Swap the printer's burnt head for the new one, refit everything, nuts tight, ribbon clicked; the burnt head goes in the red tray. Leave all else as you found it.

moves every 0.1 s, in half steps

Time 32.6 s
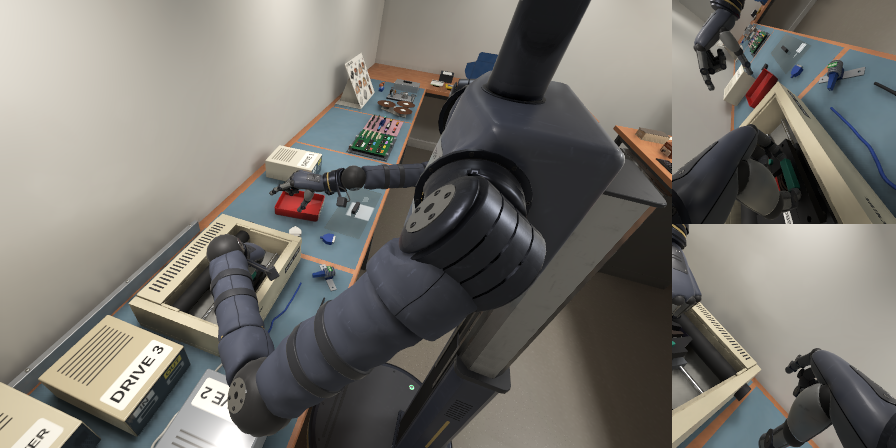C540 R477649449444582510418443498060t515495624i515598625m506543574r490540566l479539560e603616458 L460671390483598505468500405024t515481624i514427625m506456564r490459557l479459552e488617293

L500484500t502479495i504524493
L500480500t502477494i504527492r499498499
L500478500t502474493i504530490
L502490499t502476494i503526492
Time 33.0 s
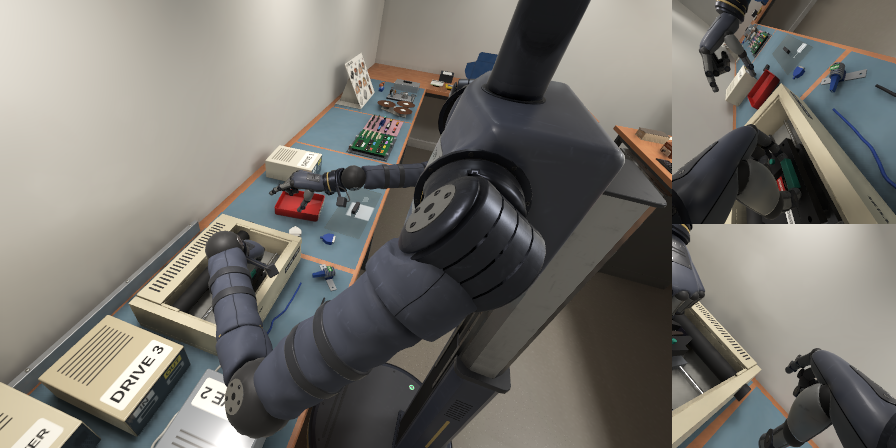C540 R477649449443582510418443498060t515495624i515598625m506543574r490540566l479539560e603616458 L460668389483598505468500405024t515481624i515428625m506455563r490458556l478458551e488617292

Lt501485497i502517496
Lt501482496i503520495
Lt501479495i503523494
Lt502475494i504525493
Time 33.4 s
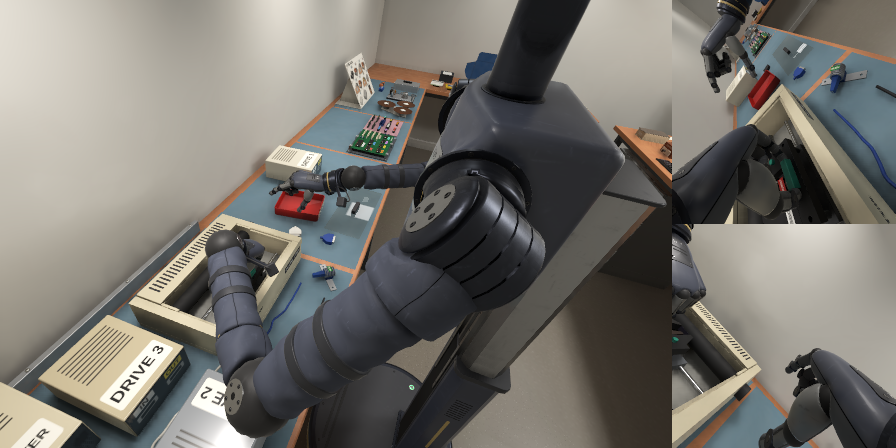C540 R477649449444582510418443498060t515495624i515598625m506543574r490540566l479539560e603616458 L460668390483598505468500405025t515481624i515428625m506455563r490457556l478458551e488617292

Lt502473493i504528491
Lt502471492i504529490
hold
hold
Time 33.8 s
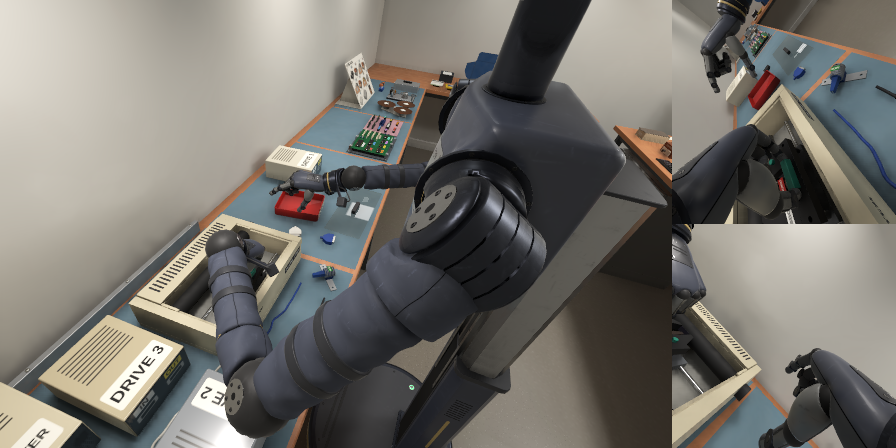C540 R477649449444582510418443498060t515495624i515598625m506543574r490540566l479539560e603616458 L460668390483598505468500405024t515481624i515428625m506455563r490457556l478458551e488617292

L502484499t502473493i504527492
L503466497t502475494i503525493
L509446489t502477494i503523493
L523434472t502478495i503522494
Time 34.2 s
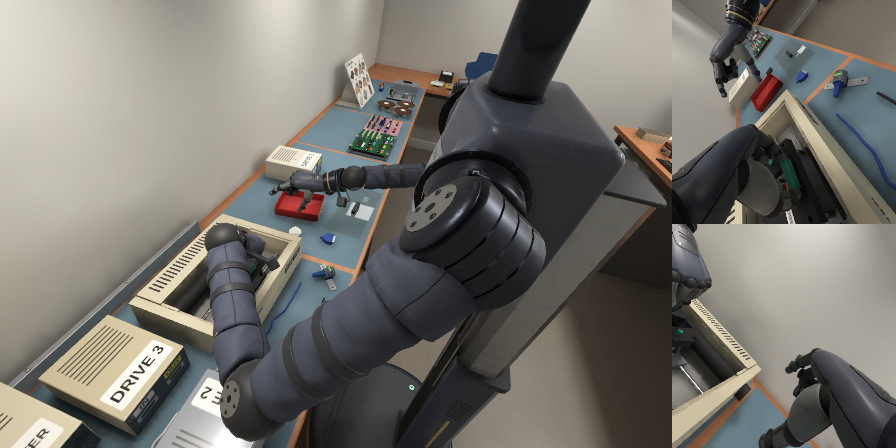C540 R477649449444582510418443498060t515495624i515598625m506543574r490540566l479539560e603616458 L461661389483598506468500405024t515481624i515428625m506455563r490457556l478458551e486615290

L547444443i503521494e516494436
L570466415t502479495
L582484401t502480496i502520495
L585494398i502520495
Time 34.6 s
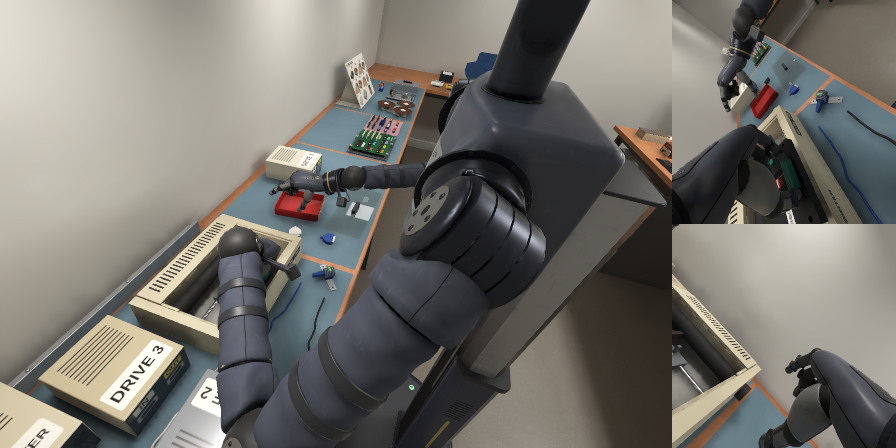C540 R477649449444582510418443498060t515495624i515598625m506543574r490540566l479539560e603616458 L472652375483598506469500405024t515481624i515428625m506455563r490457556l478458551e493613272

L586504400
L581514405
L569536418t501480496
L555558435i503519495
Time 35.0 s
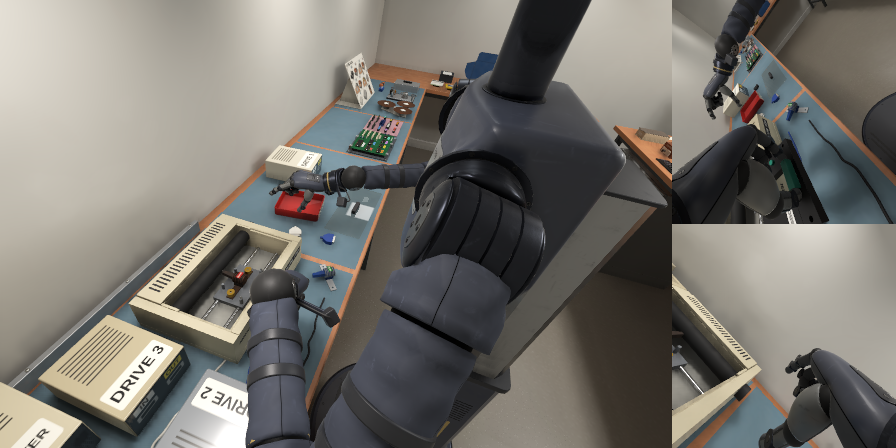C540 R477649449443582510418443498060t515495624i515598625m506543574r490540566l479539560e603616458 L492656352483598506469500405025t516481624i515428625m506455563r490457556l478458551e505605250

L532578463
L510590486
L501590497
L500580500
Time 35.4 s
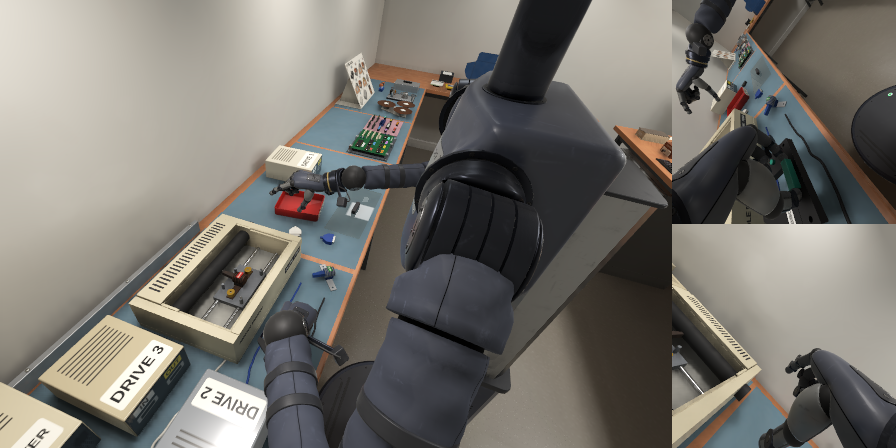C540 R477649449444582510418443498060t515495624i515598625m506543574r490540566l479539560e603616458 L496674347483598506468500405025t515481624i516428625m506455563r490457556l478458551e511606248

L502562499
L502544499
L500528500
L498516501t501483497i501516496
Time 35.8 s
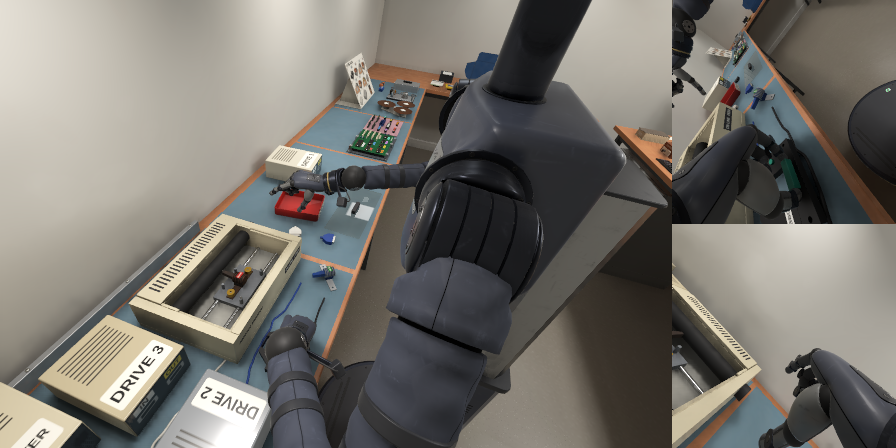C540 R477649449444582510418443498060t515495624i515598625m506543574r490540566l479539560e603616458 L496685346483598506468500405025t515481624i516428625m506455563r490457556l478458551e512609250

Lt501489498i501511498
L500502500t501491499i501509499
hold
hold
Lt500495499i500505499
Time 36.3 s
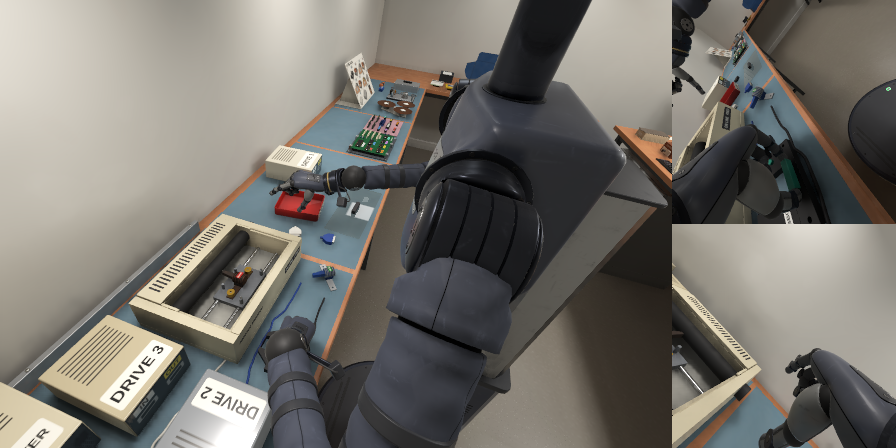C540 R477649449443582510418443498060t515495624i515598625m506543574r490540566l479539560e603616458 L496686347483598506468500405026t515482625i515427626m506455563r490457556l478458551e512610251

Lt500499500i500500499
L500500500t500501500i500498500
Lt500503500i500497500
Lt500504500i500497500
Lt500508500i500491500m500501503r500501502l500501501
Li500491500m500501506r501503503l500500503
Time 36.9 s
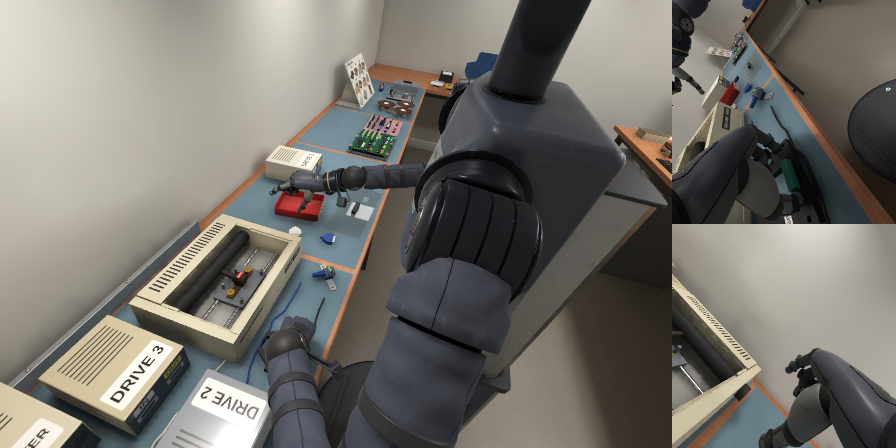C540 R477649449443582510418443498060t515495624i515598625m506543574r490540566l479539560e603616458 L496686347483598506468500405035t515488625i515420626m506456564r490458557l478459551e512610251

Lr500502506l500501504
Li500498500m500500506r500501504l501503504
Lm500500506r500500503l501502505
Lr500500502
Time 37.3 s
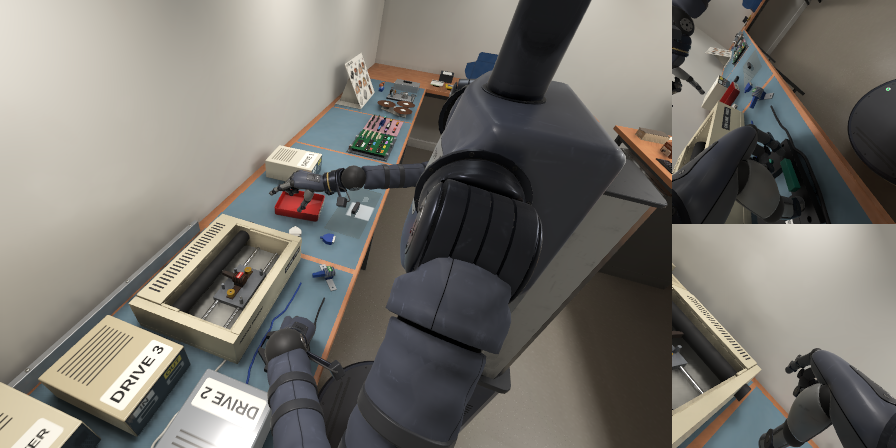C540 R477649449444582510418443498060t515495624i515598625m506543574r490540566l479539560e603616458 L496686347483598506468500405040t515491624i515416626m506457572r490460562l479461557e512610251

Lr500500502
Lr500500502l500500502
Lt500499500r500500502
Lr500500502
Rt500509500i500491500 L500494500r500500502
Rt500512500i500488500 L500480500
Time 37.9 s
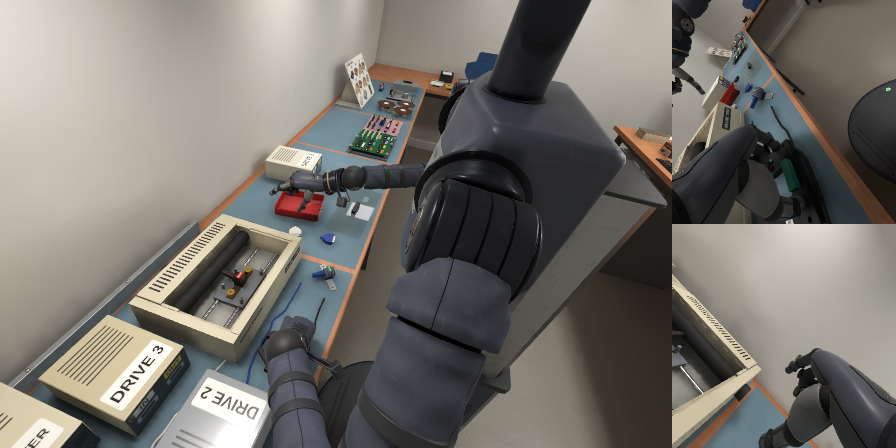C540 R477649449444582510418443498058t515497624i515596625m506543574r490540566l479539560e603616458 L496686347483598506468500405040t515491624i515416626m506456574r490460565l478461560e512609250

Rt500511500i500488500 L499460498
Rt500511500i500489500 L497438499500498500500
R497498490501500497500t500511500i500488500 L489414497503494501500
R488496476500500494500t500511500i500488500 L475396495505488503500e493464471
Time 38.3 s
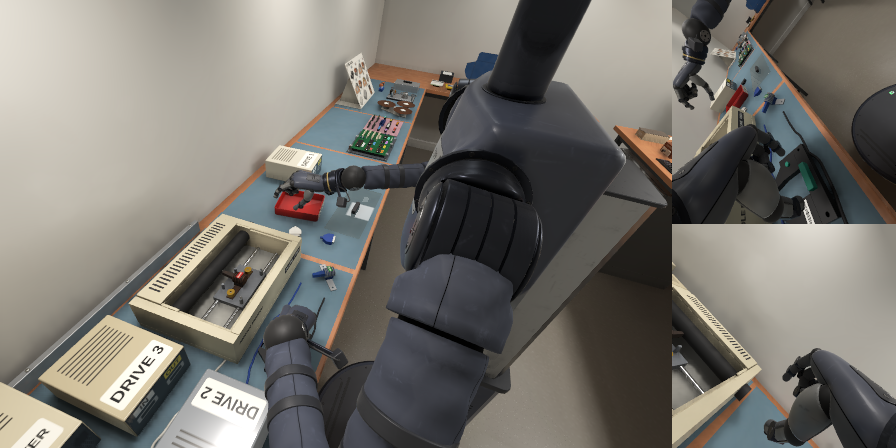C540 R477649448444582510417444497035t515512625i515580625m506543574r490540566l479539560e602616458 L495672346483598506470501404040t515491624i515416626m506456574r490460566l478461560e511605247

R476490451498500488500t500509500i500495500 L460392494508480504500
R462486420496500480500t500507500i500495500 L446394490510474505500
R452488402494500475500t501502499i501494499r500500499 L430412484515464508500
R448494395495500472500t500501500i500497500r500500499 L410444480522452510500
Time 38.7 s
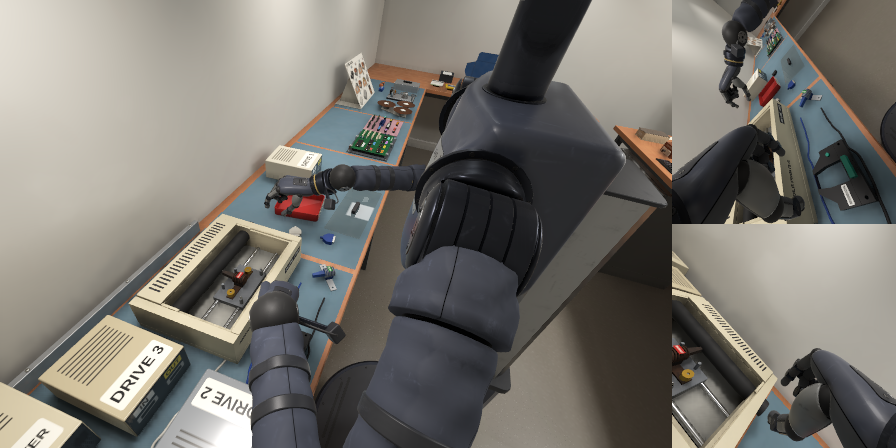C540 R470647432456589508410456499022t515521624i515572625m506543574r490540566l479539560e588621456 L483650344477597510490508401040t515491624i515416626m506456574r490460566l478461560e510595240

R449504390495500470500t500503499i500496499 L400472477526444511500
R451516390495500470500t501510498i501491498m500500498r500500498l500500498e388530437 L401490472530442509500e561524494
R450526392495500472500t500502500i500498500m500501500r500500501l501500500 L407500470534440508500
R450534394495500472500t501507499i501494499m500500499r500500499l500500499 L411504471537438510500
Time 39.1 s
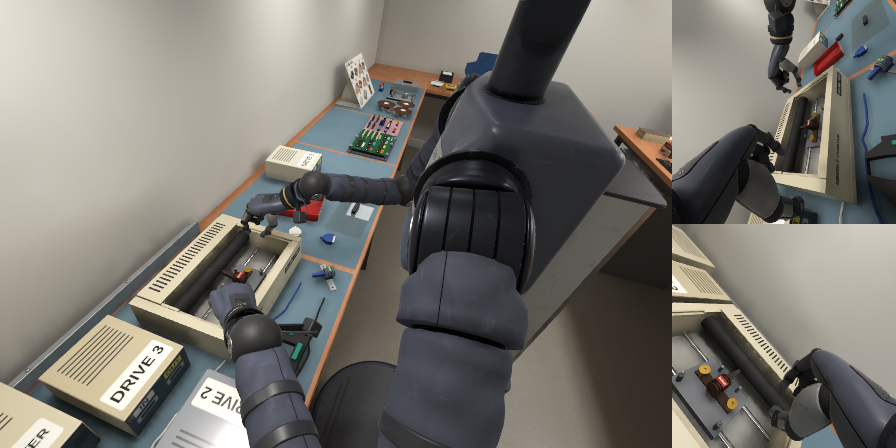C540 R459650408477597505403476500012t516527623i516565624m506543573r490540565l479539559e564628442 L461645339465592519531530410040t515491624i515416626m506456574r490460566l478461560e521599238

R453542397494498473500t500495501i499506501m500500501r500500501l500500501e403496436 L413506471537440510500
R456550405494500475500t500496501i499505501m500500501e409486449 L413512471536444508500
R462552424496500480500e431488446 L425518475531454505500
R471552442497500484500e455492451 L447522483522466504500
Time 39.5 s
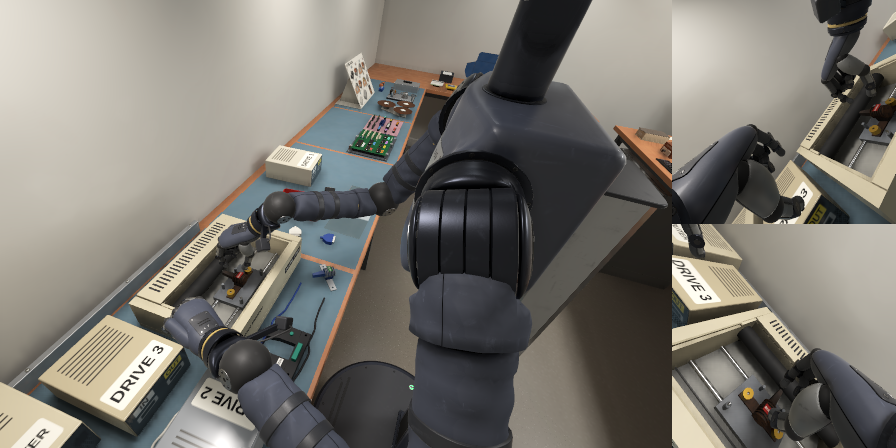C540 R450661387495600501400495500019t515523624i515571625m506544574r490540566l478539559e545627428 L443647333452584525560552440040t515491624i515416626m506456574r490460566l478461560e539617252

R484544463497500490500 L468518491513480502500
R493530485
R499516498
hold
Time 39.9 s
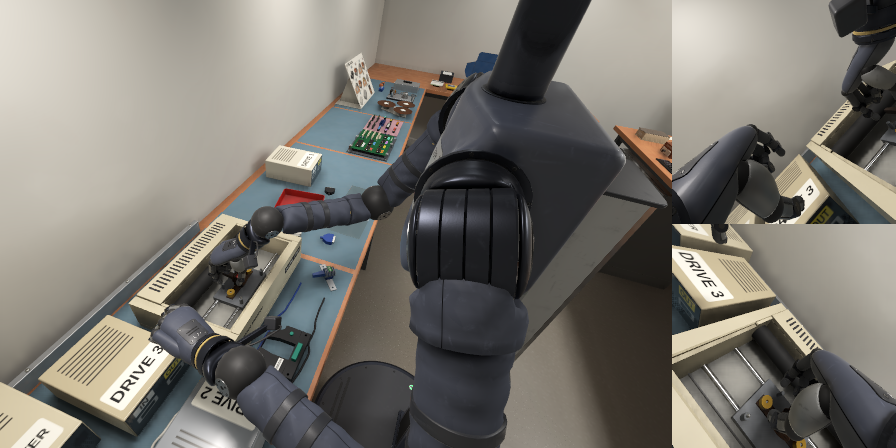C540 R448668382500600500400500500020t515522624i515571626m506544574r490540566l478539559e542626423 L438649332449582526564556448040t515491624i515416626m506456574r490460566l478461560e541621258

hold
hold
hold
L500500500
R502500499
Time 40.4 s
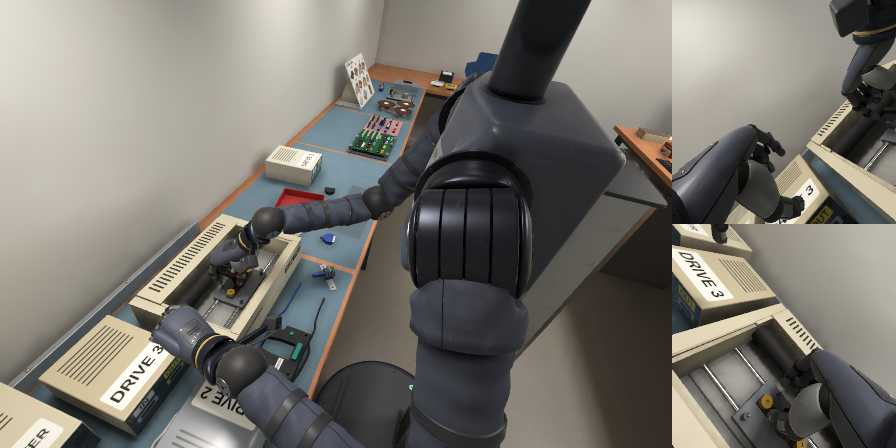C540 R448668382500600500400500500020t515522624i515571626m506544574r490540566l478539559e542626423 L438649332449582525564556448040t515491624i515416626m506456574r490460566l478461560e541621258

L498500501
hold
hold
hold
R500508500 L500498500
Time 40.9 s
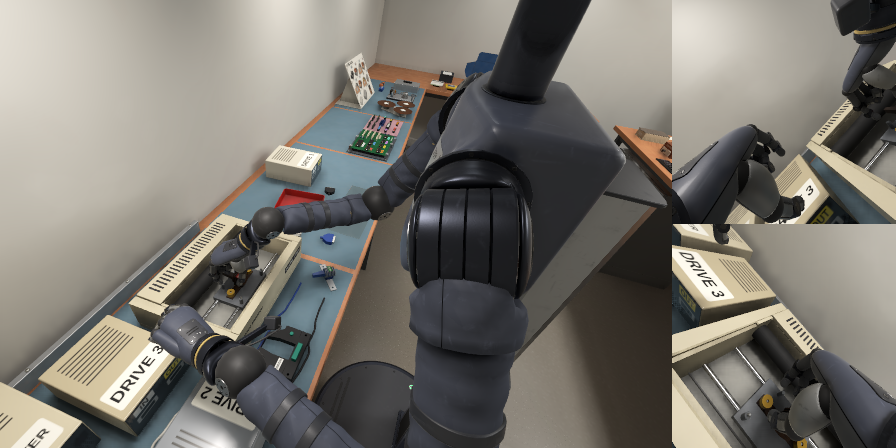C540 R448668382500600500400500500020t515522624i515571626m506544574r490540566l478539559e542626423 L438649332449582525564556448040t515491624i515416626m506456574r490460566l478461560e541621258

R500518500
R500526500
R500528500
R500528500
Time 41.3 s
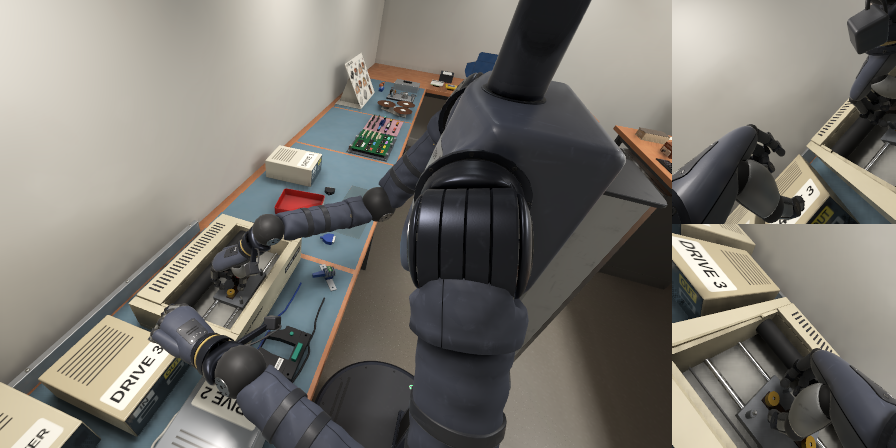C540 R448674382500600500400500500020t515522624i515571626m506544574r490540566l478539559e543627422 L438649332449582525564556448040t515491624i515416626m506456574r490460566l478461560e541621258

R500526500
R500522500
R500518500
hold
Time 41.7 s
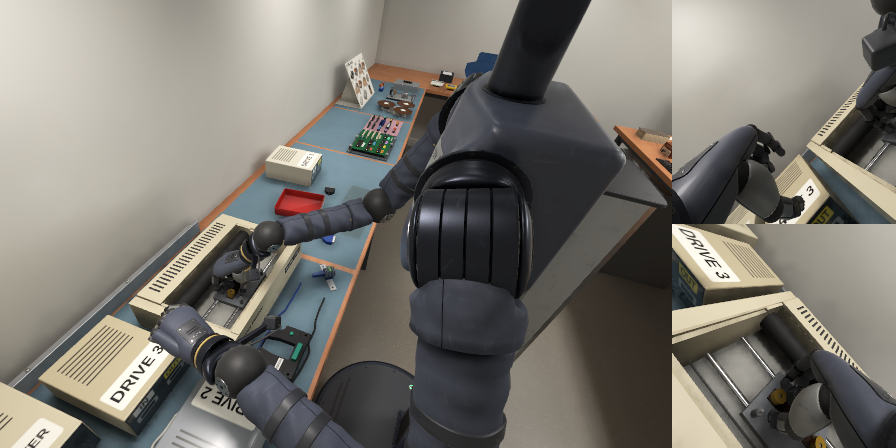C540 R448679382500600500400500500020t515522624i515571626m506544574r490540566l478539559e543627421 L438649332449582525564556448040t515491624i515416626m506456574r490460566l478461560e541621258

R500502500
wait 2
Rt500506500i500494500
hold
Rt500506500i500494500
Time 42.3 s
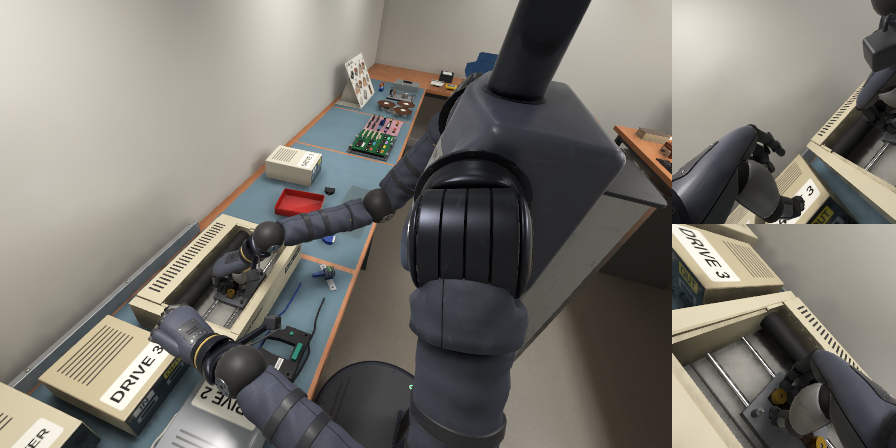C540 R448679382500600500400500500013t515527625i515566626m506544574r490540566l478539559e543627421 L438649332449582525564556448040t515491624i515416626m506456574r490460566l478461560e541621258

Rt500505500i500494500
Rt499504500i500494500
Rt499504500i500496500
Rt500505500i500499499
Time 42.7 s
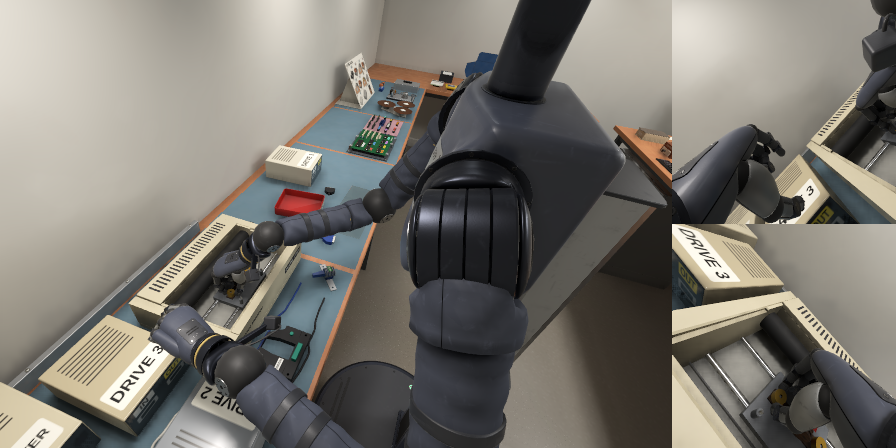C540 R448679382500600500400500500007t515531625i515563626m506544574r490540566l478539559e543627421 L438649332449582525564556448040t515491624i515416626m506456574r490460566l478461560e541621258

Rt500501500i500497499
Rt501506498i502490497m500500499l500500499
Rt501512496i502483495m500500497r500500497l501500497
Rt502517494i504479493
Ri503480493m500500497r500500497
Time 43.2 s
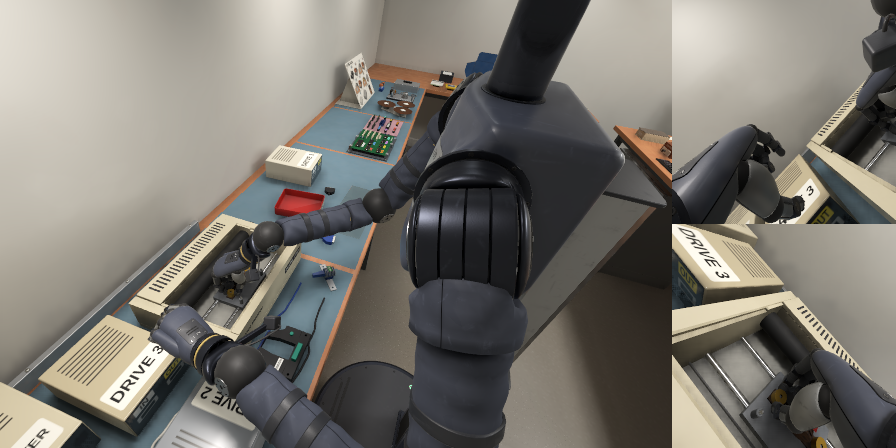C540 R448679382500600500400500500005t515533624i516562626m506544571r490540563l479539557e543627421 L438649332449582525564556448040t515491624i515416626m506456574r490460566l478461560e541621258

Rm500500497r500500497l501501497
Rm500500497
R502500499m500500497r500500497
Rm500500497r500501497l500500498
hold
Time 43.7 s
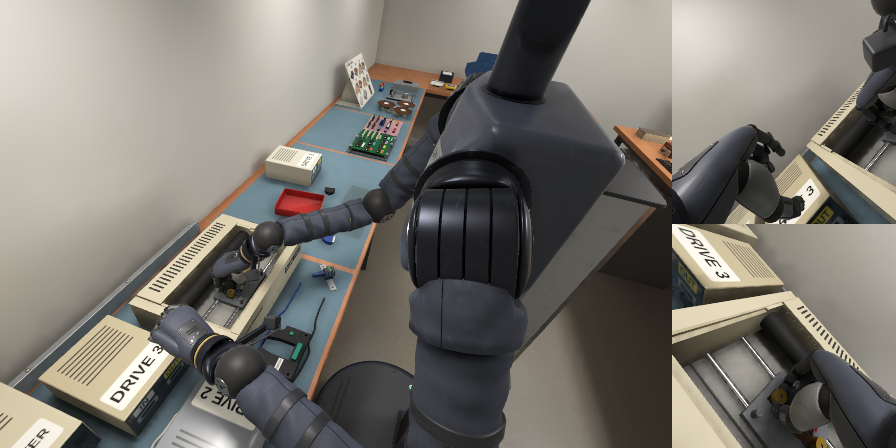C540 R448679382500600500400500500005t515533624i515562626m506544568r490540560l479540554e543627421 L438649332449582525564556448040t515491624i515416626m506456574r490460566l478461560e541621258

Rm500500497r500501497l500500498
hold
hold
Rm500501497r499501499l500501499
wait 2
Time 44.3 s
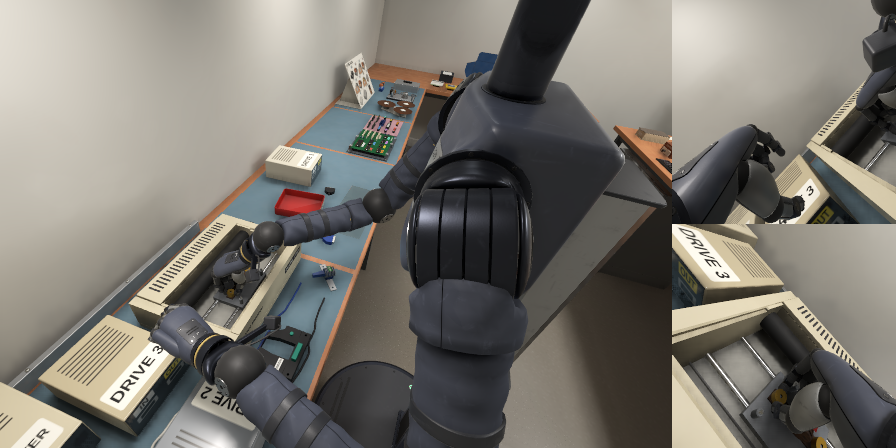C540 R448679382500600500400500500005t515533624i515562626m506545563r490541557l478541551e543627421 L438649332449582525564556448040t515491624i515416626m506456574r490460566l478461560e541621258

Rr500502499l500501499
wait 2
Rt501509497i502491497m500500501r500499501l500499501
Rt500496500i500504500m500500502r500498503l500499502
Rt500495500i500505500m500500503l501499503
Rr500499503
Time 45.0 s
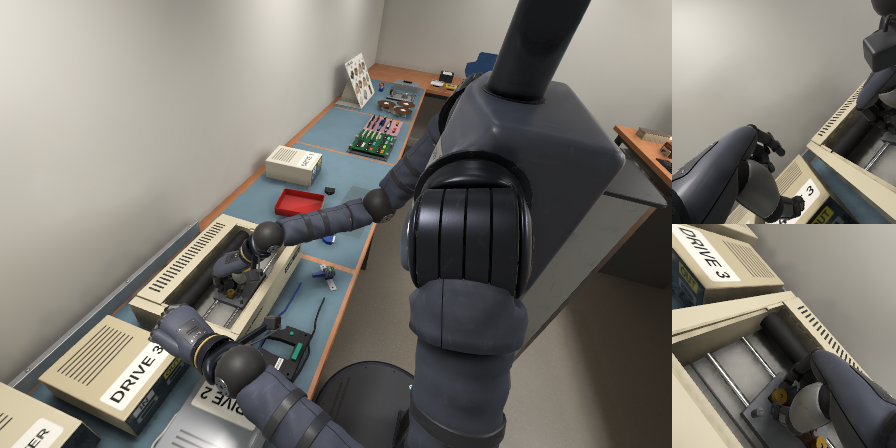C540 R448679382500600500400500500010t515531624i515565626m506545564r490541558l478541552e543627421 L438649332449582525564556448040t515491624i515416626m506456574r490460566l478461560e541621258

Rt501498500m500500502l501500502
Ri499500500m500499502r500500502
Rt502501500i500498500l500500501
Rt501508499i501492499m500500502l500500501
Rt501516496i502483496r500500501
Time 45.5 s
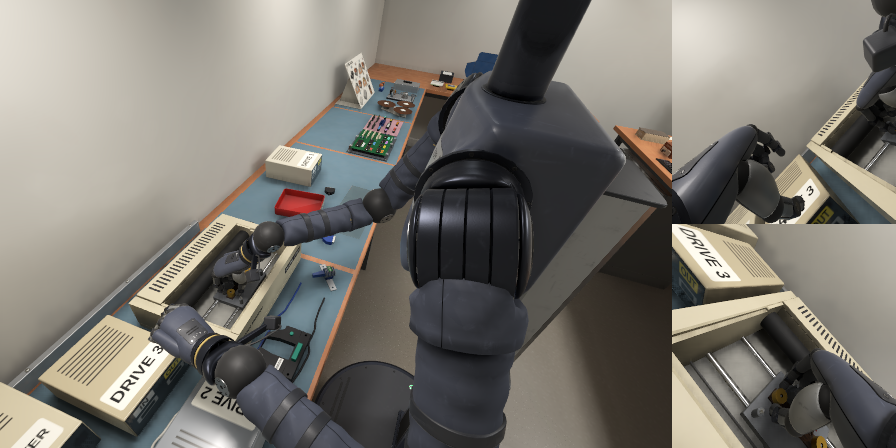C540 R448679382500600500400500500009t516530624i515565626m506544567r490541561l478540555e543627421 L438649332449582525564556448040t515491624i515416626m506456574r490460566l478461560e541621258

Rt501521494i503479494
Rt496518494i503479493m500500501l501500501
Rt497518494r500500501
Rt497519494i504479493
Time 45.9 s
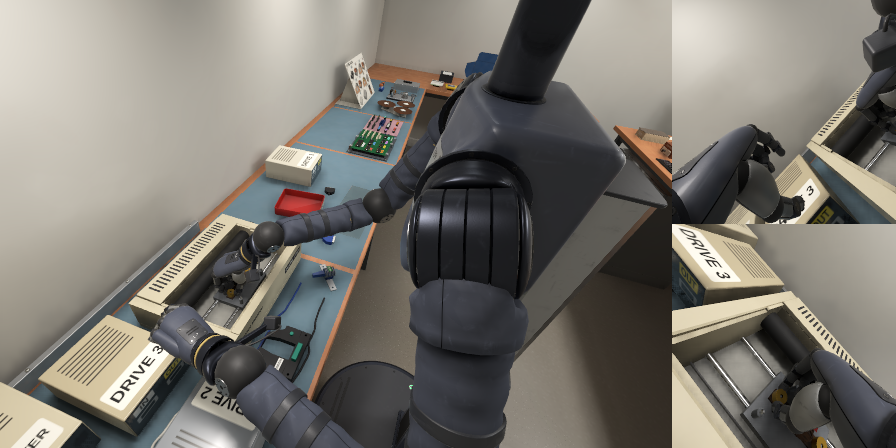C540 R448679382500600500400500500005t515533624i515562626m507545568r490541561l479540555e543627421 L438649332449582525564556448040t515491624i515416626m506456574r490460566l478461560e541621258

Rt499520494
Rt500521494
Rt501522494i503479492
Rt502522494m500500501
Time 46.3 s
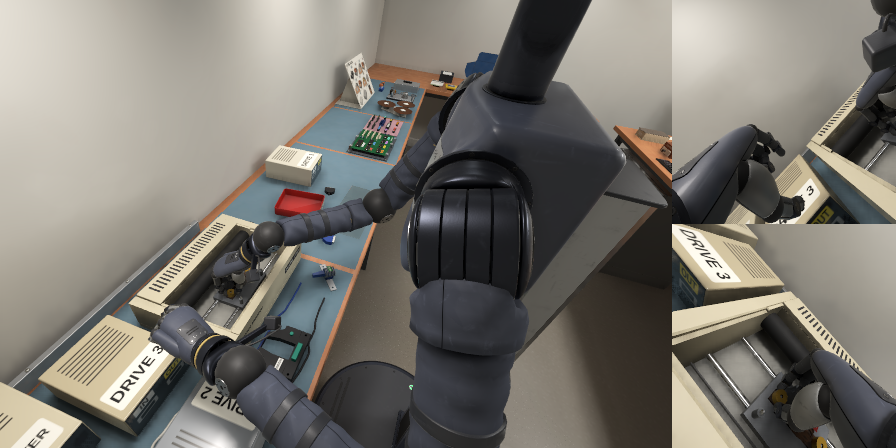C540 R448679382500600500400500500004t511534624i518562626m507545568r490541562l479540556e543627421 L438649332449582525564556448040t515491624i515416626m506456574r490460566l478461560e541621258

Rt503522494
Rt504522494i500478492
Rt495503499i505496499
Rt493500499i506498499
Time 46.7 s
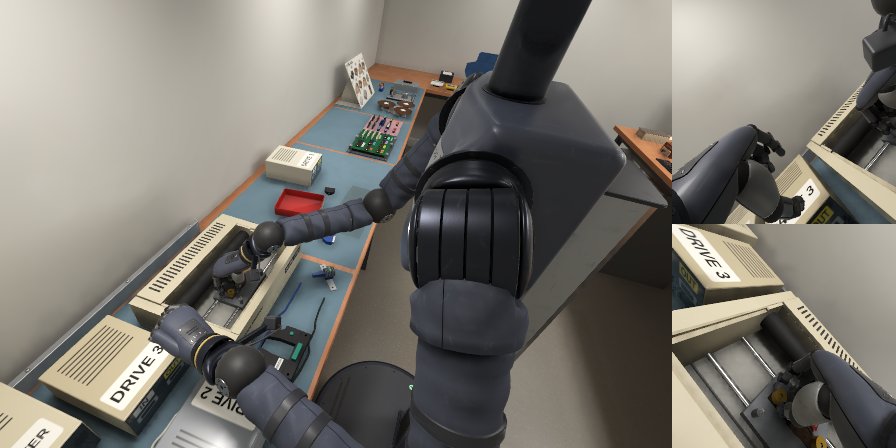C540 R448679382500600500400500501000t505537624i525559626m507545569r490541562l479540556e543627421 L438649332449582525564556448040t515491624i515416626m506456574r490460566l478461560e541621258

Rt495498500i504501500
Rt500495500i500503500
Rt507493500i494506500
Rt513493500i488506500
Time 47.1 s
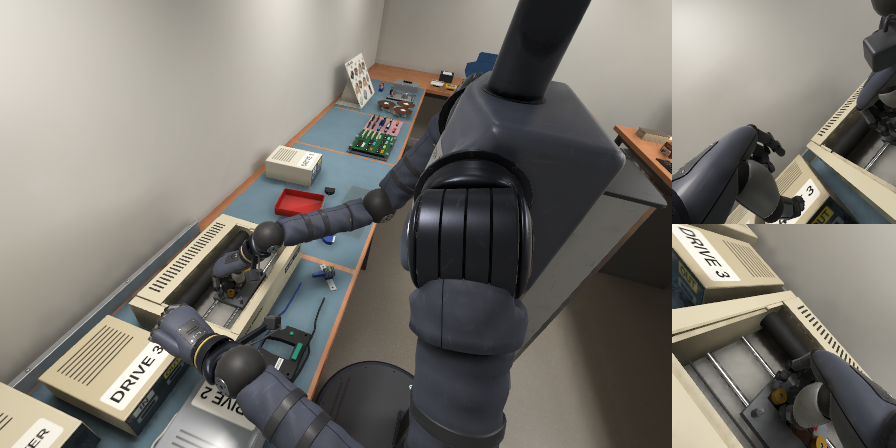C540 R448679382500600500400500501003t502534624i528561626m507545569r490541562l479540556e543627421 L438649332449582525564556448040t515491624i515416626m506456574r490460566l478461560e541621258

Rt513495500i488505500
Rt508502499i493497499
Rt504512497i499487497
Rt501520495i502480495
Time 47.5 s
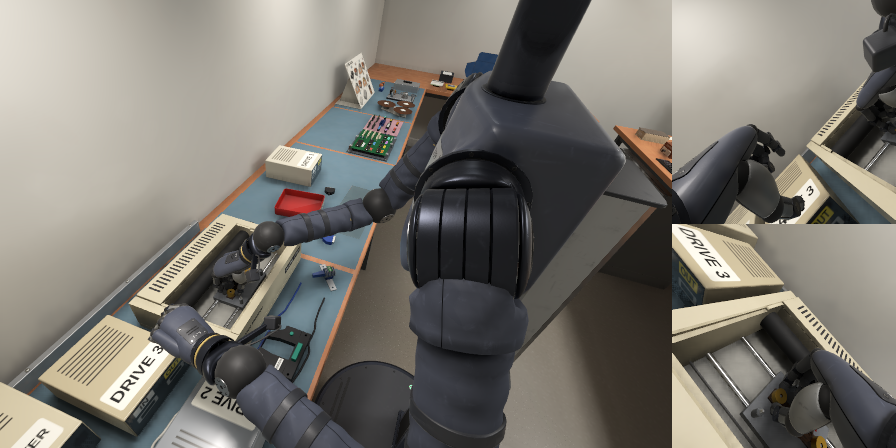C540 R448679382500600500400500500009t516531624i516565625m507545569r490541562l479540556e543627421 L438649332449582525564556448040t515491624i515416626m506456574r490460566l478461560e541621258

Rt497519495i503479494
hold
Rt498519494i504479493
Rt499520493i504479492
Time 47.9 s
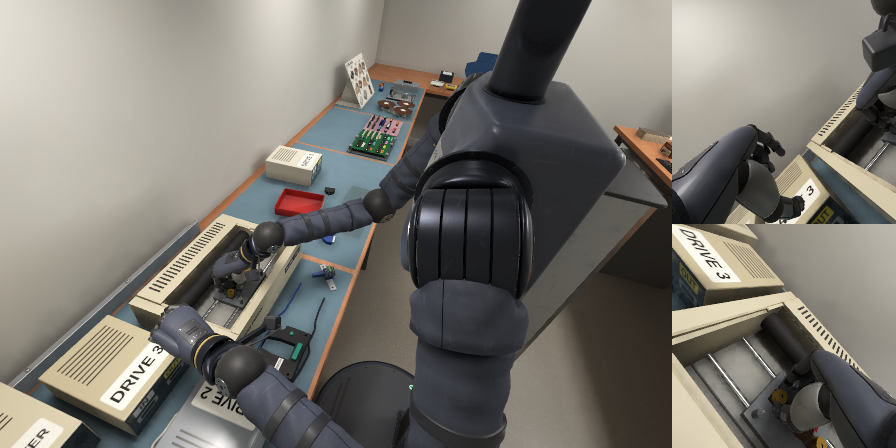C540 R448679382500600500400500500005t513534624i516562626m507545569r490541562l479540556e543627421 L438649332449582525564556448040t515491624i515416626m506456574r490460566l478461560e541621258

Ri504479492
Rt501521494i503479492
Rt502522494i502479492
Rt504522495
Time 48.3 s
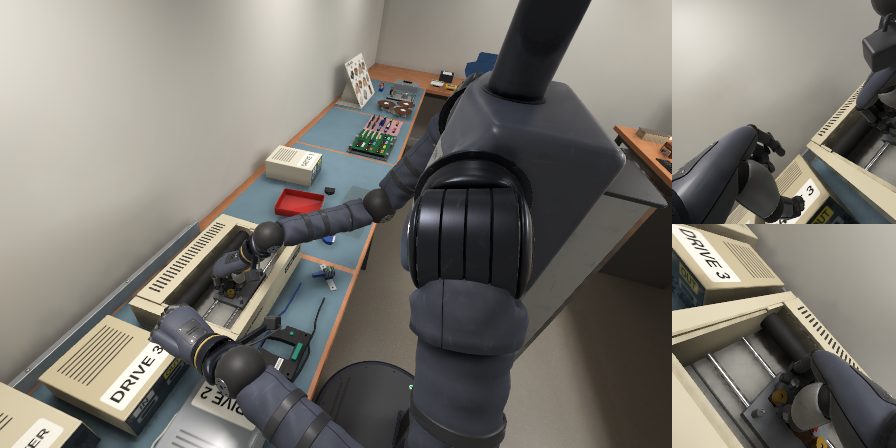C540 R448679382500600500400500500003t508535624i521561626m507545569r490541562l479540556e543627421 L438649332449582525564556448040t515491624i515416626m506456574r490460566l478461560e541621258

Ri499479493
Rt497502500i503496500
Rt496500500i504499500
Rt496497500i503502499
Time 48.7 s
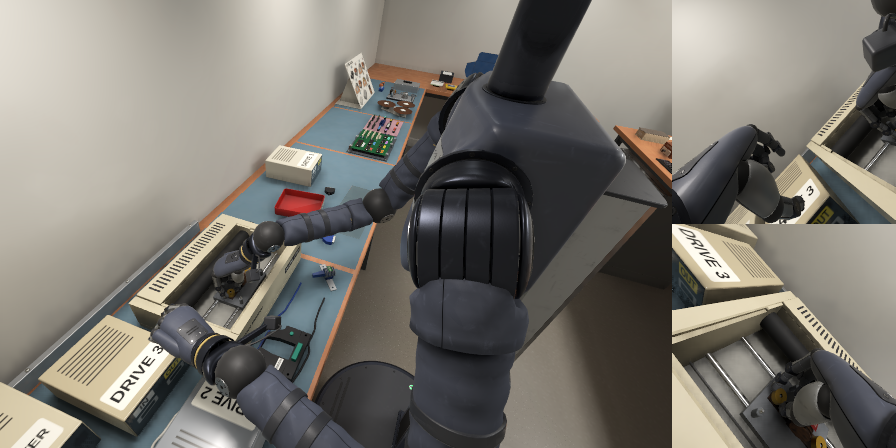C540 R448679382500600500400500501000t503538624i527558626m507545569r490541562l479540556e543627421 L438649332449582525564556448040t515491624i515416626m506456574r490460566l478461560e541621258

Rt499496500i501503499
Rt504493500i496505500
Rt511493500i490507500
Rt514494500i487505500
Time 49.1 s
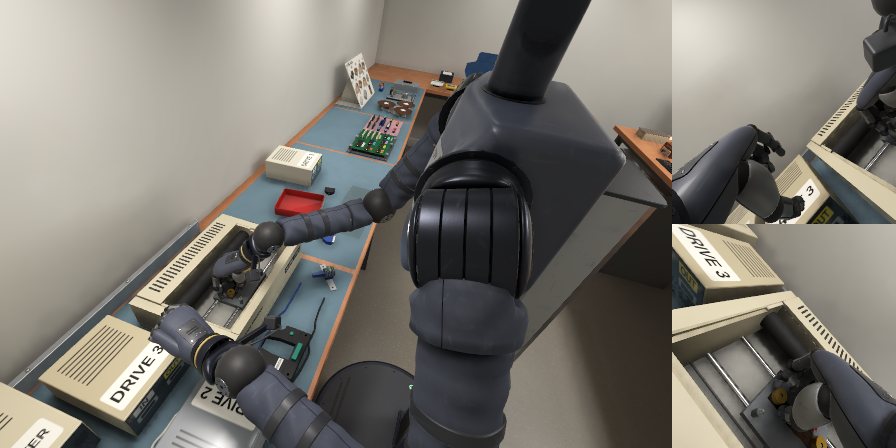C540 R448679382500600500400500500008t506532624i524564626m507545569r490541562l479540556e543627421 L438649332449582525564556448040t515491624i515416626m506456574r490460566l478461560e541621258

Rt511499500i491500500
Rt506508498i497491498
Rt502518496i501482496
Rt501521494i503479494
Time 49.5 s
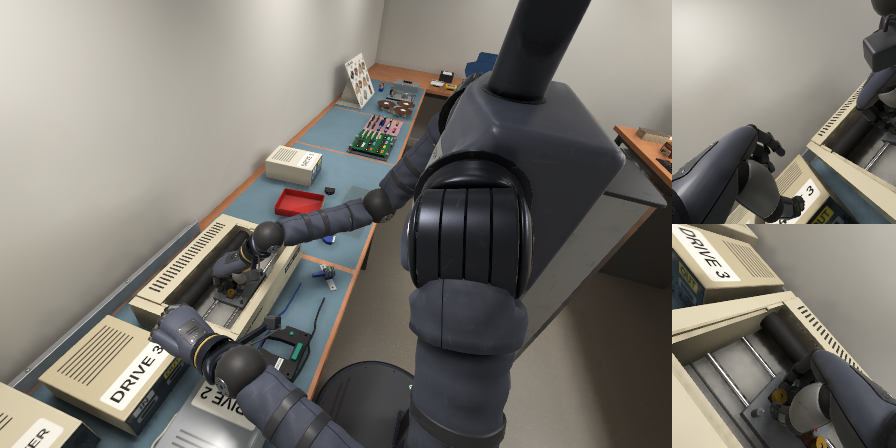C540 R448679382500600500400500500006t516532624i516563626m507545569r490541562l479540556e543627421 L438649332449582525564556448040t515491624i515416626m506456574r490460566l478461560e541621258

Rt497519494i503479493
hold
Rt498519493i504479492
Rt499520493
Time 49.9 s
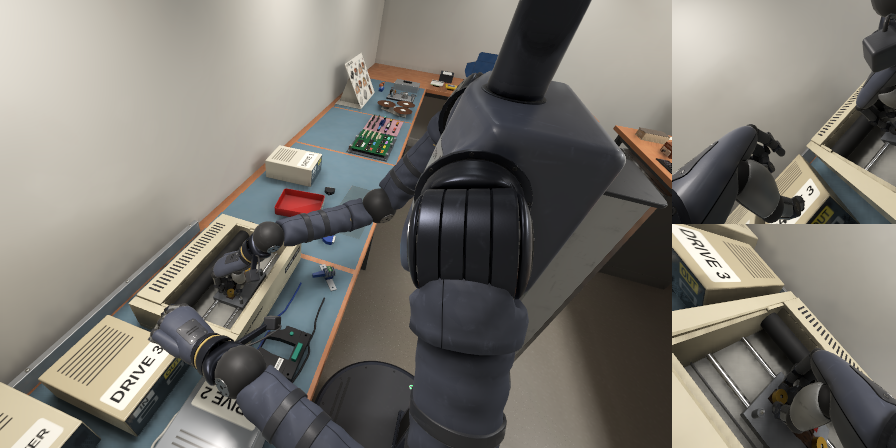C540 R448679382500600500400500500005t513533624i516562626m507545569r490541562l479540556e543627421 L438649332449582525564556448040t515491624i515416626m506456574r490460566l478461560e541621258

Rt500521493i504479492
Rt501522494i502479492
Ri501478493
Rt504522495
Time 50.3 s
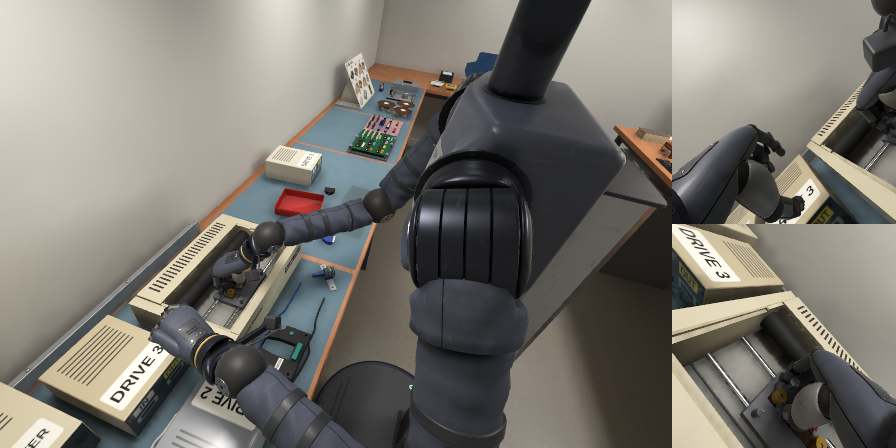C540 R448679382500600500400500501002t508535624i522561626m507545569r490541562l479540556e543627421 L438649332449582525564556448040t515491624i515416626m506456574r490460566l478461560e541621258

Ri497479492
Rt497500500i501499499
Rt496497500i503502499
Rt497496501i502503500
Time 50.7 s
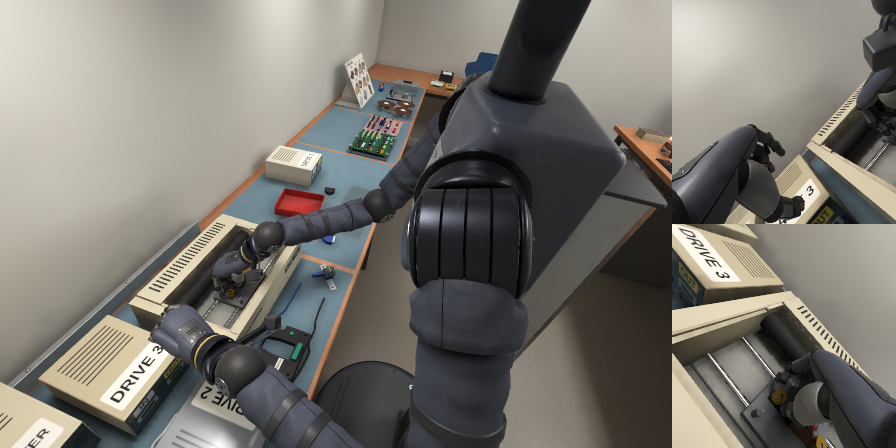C540 R448679382500600500400500501000t503538624i527558626m507545569r490541562l479540556e543627421 L438649332449582525564556448040t515491624i515416626m506456574r490460566l478461560e541621258

Rt502494501i498504500
Rt509493500i492506500
Rt514493500i488506500
Rt512496499i489503500
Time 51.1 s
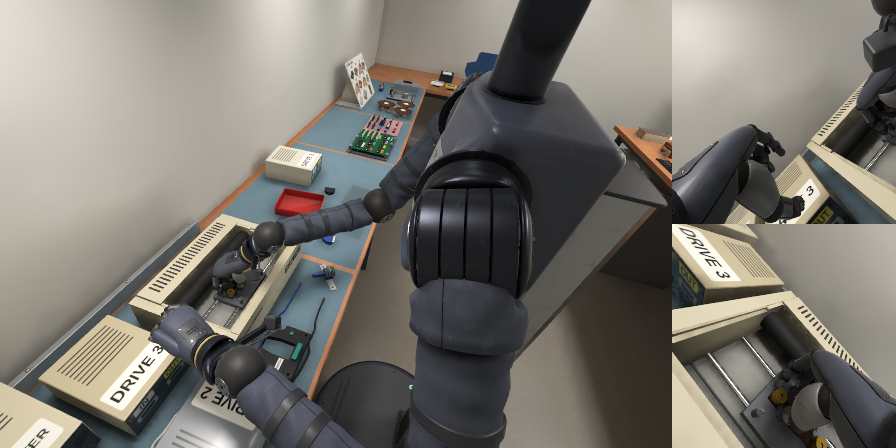C540 R448679382500600500400500500007t506532624i523564626m507545569r490541562l479540556e543627421 L438649332449582525564556448040t515491624i515416626m506456574r490460566l478461560e541621258

Rt507504499i494496499
Rt503514497i500486497
Rt502521494i503479494
Rt497519494i503479493
